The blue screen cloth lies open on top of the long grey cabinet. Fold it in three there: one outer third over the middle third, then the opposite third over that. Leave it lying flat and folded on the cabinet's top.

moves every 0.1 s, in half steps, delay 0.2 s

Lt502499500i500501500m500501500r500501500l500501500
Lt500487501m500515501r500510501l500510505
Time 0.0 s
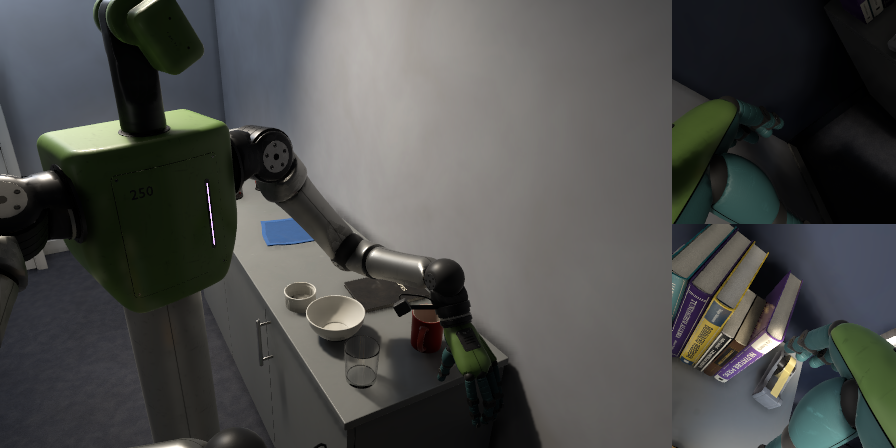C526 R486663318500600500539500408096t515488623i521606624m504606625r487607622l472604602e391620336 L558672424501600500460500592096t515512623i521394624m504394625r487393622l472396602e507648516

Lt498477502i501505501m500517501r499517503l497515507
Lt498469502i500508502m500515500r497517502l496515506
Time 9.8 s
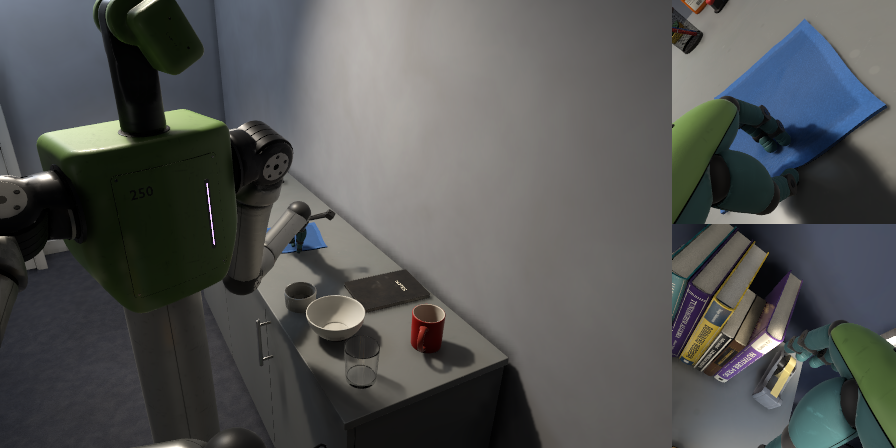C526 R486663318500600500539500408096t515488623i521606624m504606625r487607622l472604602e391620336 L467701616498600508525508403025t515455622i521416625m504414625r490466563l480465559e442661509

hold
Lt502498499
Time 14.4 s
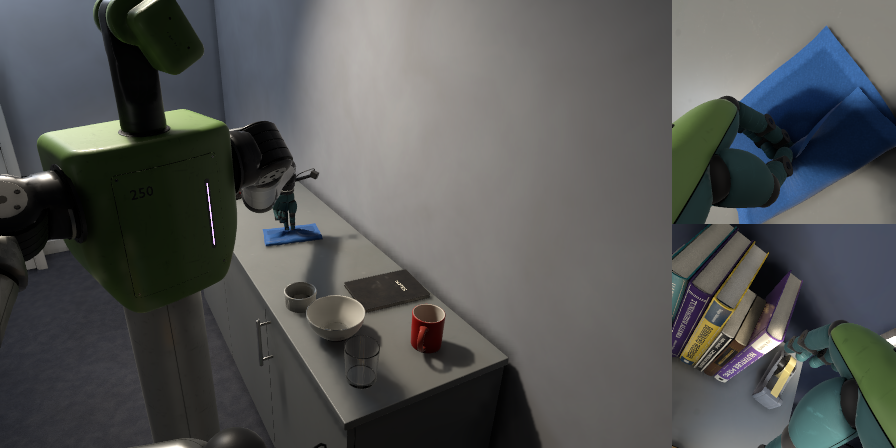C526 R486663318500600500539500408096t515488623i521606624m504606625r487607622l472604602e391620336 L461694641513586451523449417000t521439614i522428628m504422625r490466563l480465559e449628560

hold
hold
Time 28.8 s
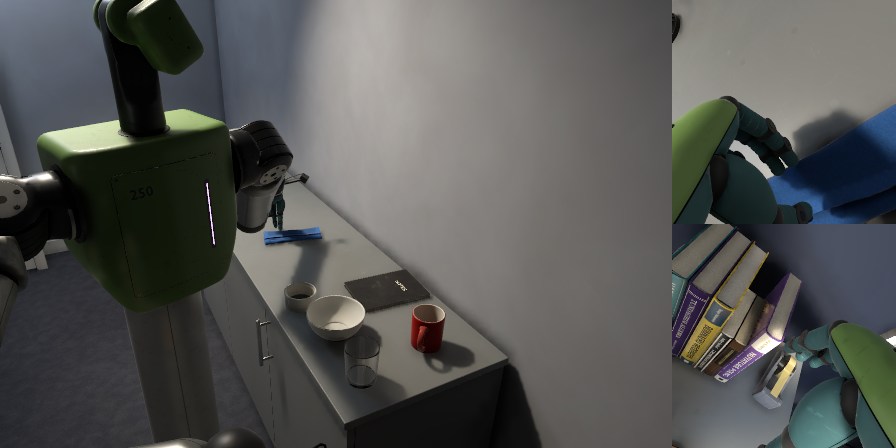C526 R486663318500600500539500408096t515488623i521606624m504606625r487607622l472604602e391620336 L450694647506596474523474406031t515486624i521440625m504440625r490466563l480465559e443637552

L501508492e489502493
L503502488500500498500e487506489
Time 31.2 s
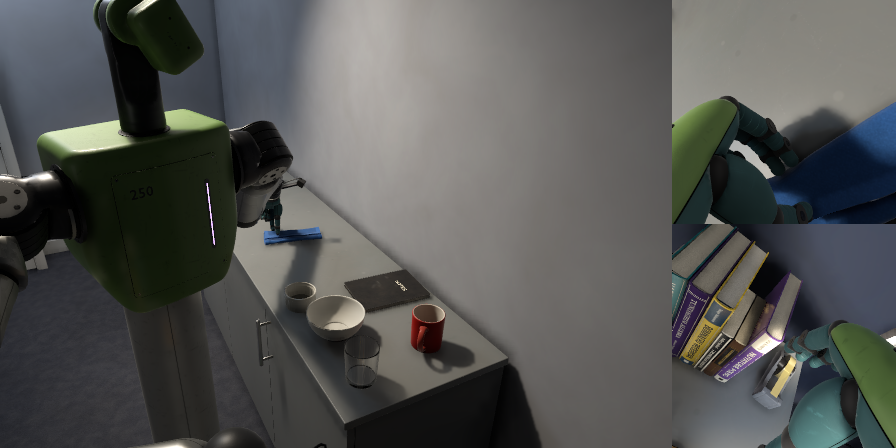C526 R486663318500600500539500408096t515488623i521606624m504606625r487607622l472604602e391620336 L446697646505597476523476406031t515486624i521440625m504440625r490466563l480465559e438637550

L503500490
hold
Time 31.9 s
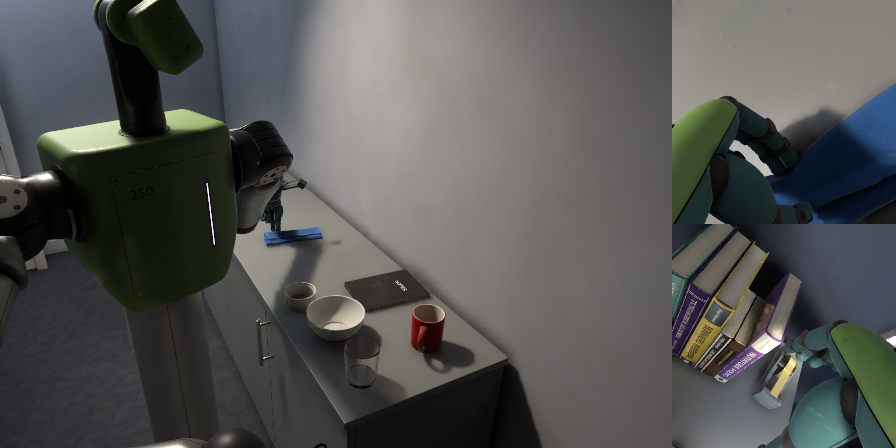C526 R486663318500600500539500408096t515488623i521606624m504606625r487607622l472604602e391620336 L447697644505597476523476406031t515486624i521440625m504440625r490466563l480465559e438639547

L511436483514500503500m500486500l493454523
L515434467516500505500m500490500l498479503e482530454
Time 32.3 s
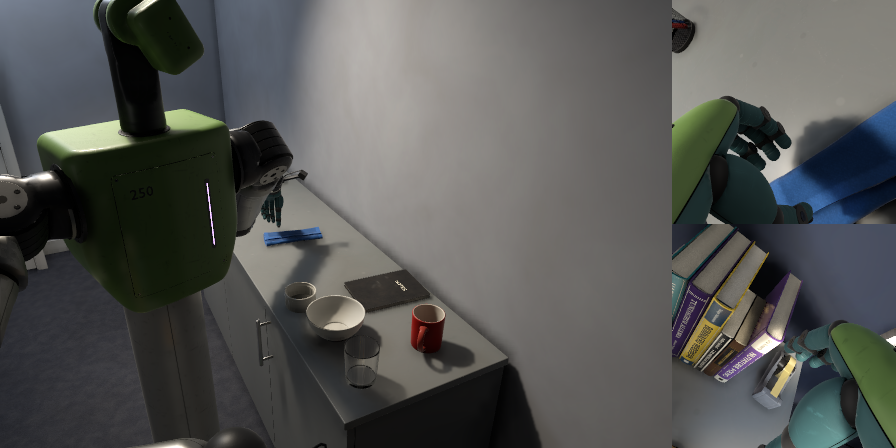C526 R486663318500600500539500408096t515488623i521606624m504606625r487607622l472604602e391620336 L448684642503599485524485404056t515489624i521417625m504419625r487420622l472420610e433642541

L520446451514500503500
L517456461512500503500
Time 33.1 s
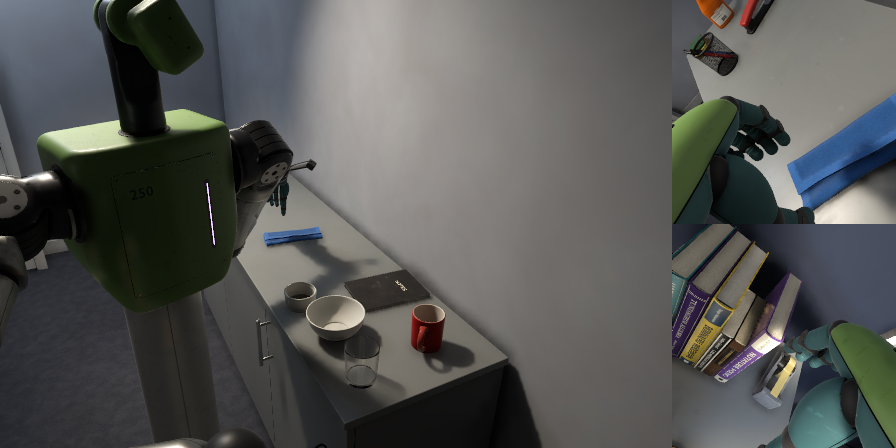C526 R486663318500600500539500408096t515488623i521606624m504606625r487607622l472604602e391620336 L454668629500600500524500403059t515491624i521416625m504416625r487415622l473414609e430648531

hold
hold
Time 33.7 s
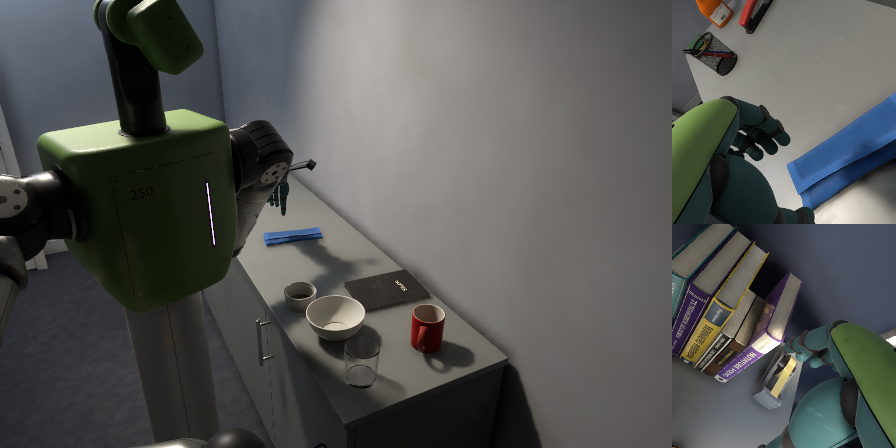C526 R486663318500600500539500408096t515488623i521606624m504606625r487607622l472604602e391620336 L454668630500600499524500403059t515491624i521416625m504416625r487415622l473414609e430648531

hold
hold
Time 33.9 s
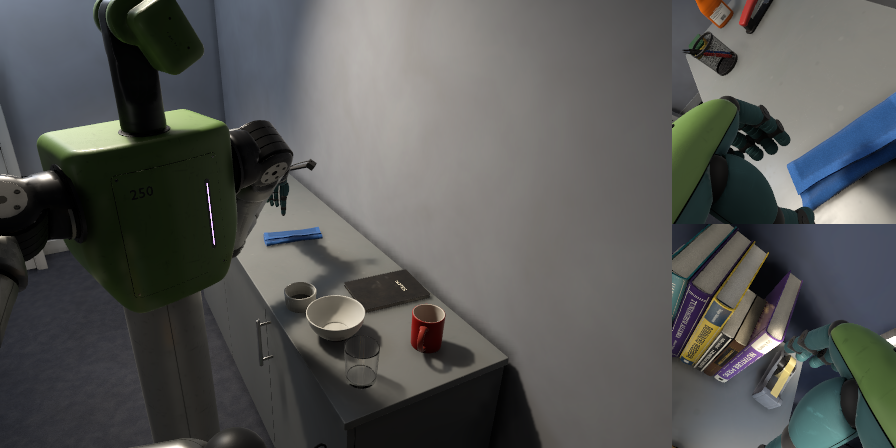C526 R486663318500600500539500408096t515488623i521606624m504606625r487607622l472604602e391620336 L454668630500600499524500403059t515491624i521416625m504416625r487415622l473414609e430648531

done
